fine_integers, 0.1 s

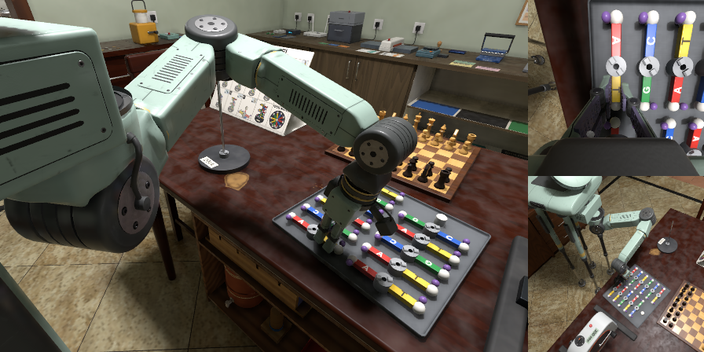R 533 -196 30, 8 24 -97, 95 -31 0, 13. Base. Camera 107 -290 461, 72 42 -56, 51 -86 1
53327,-19632,2985,-24107,-17483,-3113,1325,0,0,0

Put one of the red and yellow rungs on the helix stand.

53329,-19633,3136,-24115,-17489,-3110,0,-22,7,0
